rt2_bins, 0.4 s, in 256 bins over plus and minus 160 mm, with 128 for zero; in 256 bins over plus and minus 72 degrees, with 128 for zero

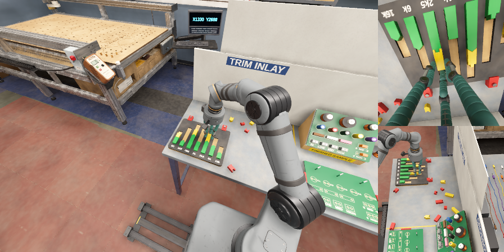R 508 256 24, -1 1 -100, -50 87 1, 27. Base. Camera 12 196 680, 60 23 -77, 35 -94 0

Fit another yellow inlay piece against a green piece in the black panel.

0 127 128 128 128 128 129 171 128 128 128
